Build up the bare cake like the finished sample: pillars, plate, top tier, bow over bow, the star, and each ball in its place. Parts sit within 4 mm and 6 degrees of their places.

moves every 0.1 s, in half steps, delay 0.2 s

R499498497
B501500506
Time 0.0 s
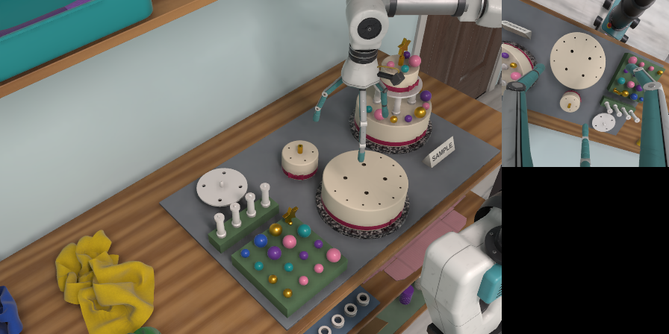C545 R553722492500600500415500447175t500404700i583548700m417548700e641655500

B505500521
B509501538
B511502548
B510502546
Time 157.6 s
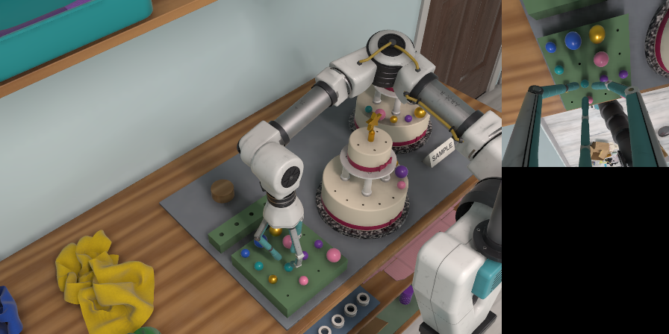C545 R511767434507600500600493494029t500479700i518511699m482510700e568676496

R501512498
R501524498
R501538498
R499542497
R500540496
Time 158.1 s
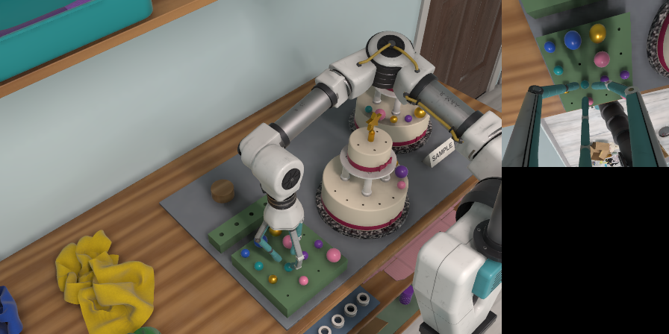C545 R511770435507600500600493494029t500479700i518511699m482510700e567678497

R500532496
R499520497
R501510498
hold
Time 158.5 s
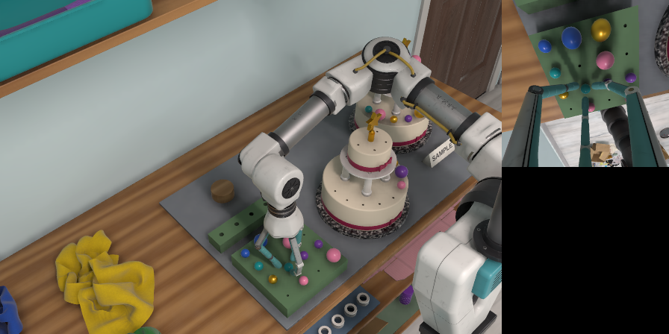C545 R511776434507600500600493494029t500479700i518511699m482510700e566681497

Rt500503500i498499500m503499500
Rt500505500i496498500m505498500
Rt500505500i496498500m505498500
Rt500505500i496498500m504497500
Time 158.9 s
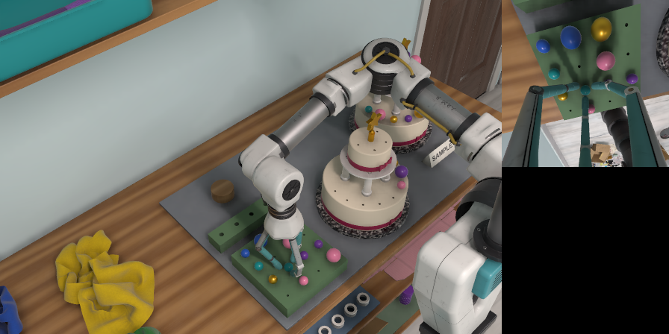C545 R511776435507600500600493494024t500482700i517510699m484509700e566682497

Rt500505500i496497500m504497500
Rt500501500m504497500
Rt500503499i497498499m504497498
Rt500505498i495497498m506496497
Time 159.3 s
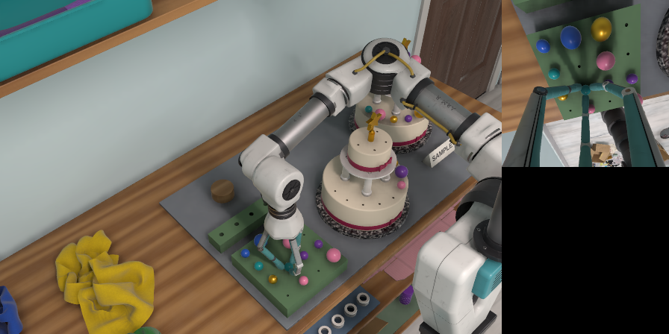C545 R511776435506600500600493494017t500485700i514508700m488508700e566681497

Rm505497498
hold
Rm505497498
Rt500504499
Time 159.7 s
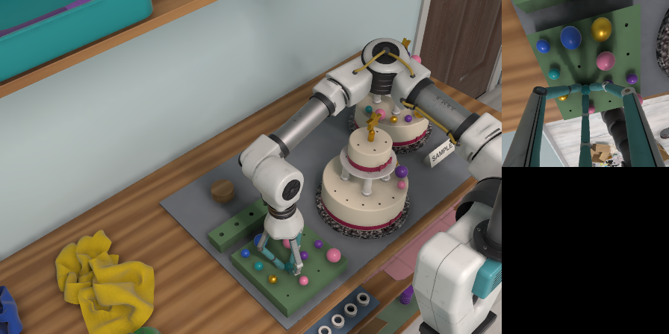C545 R511776435506600500600493494016t500486699i513508700m488507700e566682497

hold
hold
R499488497
R499474497
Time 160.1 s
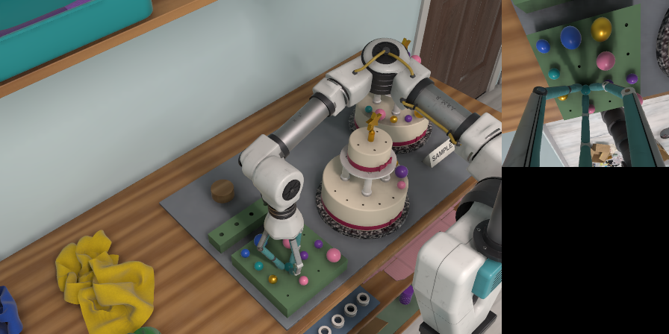C545 R511776435507600500600493494016t500486699i513508700m488507699e566682497

R499456497
R499446497
R502444501500498500500
R506448509501496498500
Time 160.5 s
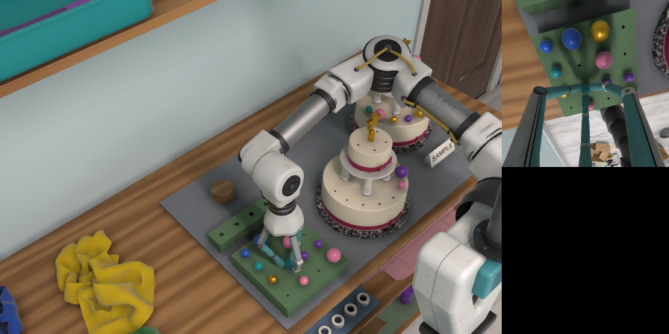C545 R511771435506600500600494494016t500486699i513508700m488507699e567679497

R518454528501492498500
R528462546500486500500
R543464568500476500500e572488547
R553464586500468500500e588486552
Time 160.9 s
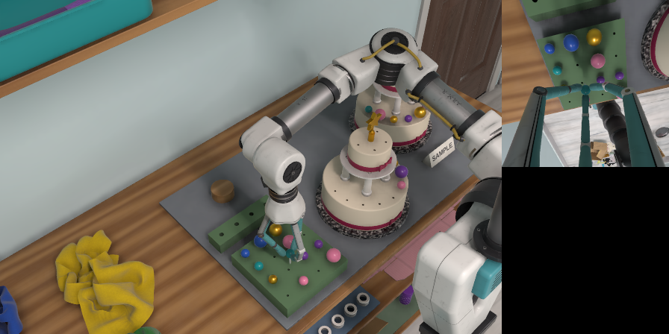C545 R514763438507600500600493498016t500486699i513508700m488507699e572675499

R562464599500464500500
R568464607500462500500
R571466609500460500500
R574466613501460498500
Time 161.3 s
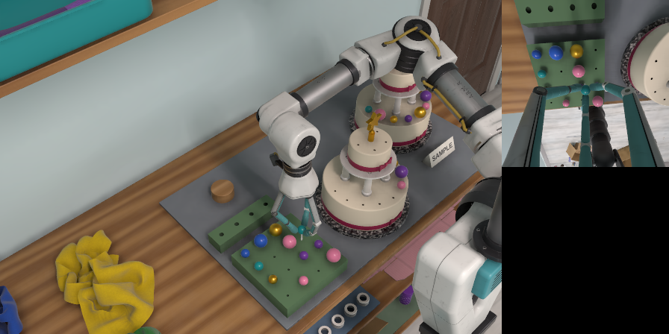C545 R523758453506600501598494516016t500486699i513508700m488507699e587674508

R573468610501462498500
R572470605501466498500
R566476592501472498500e611506526
R557482575501480498500
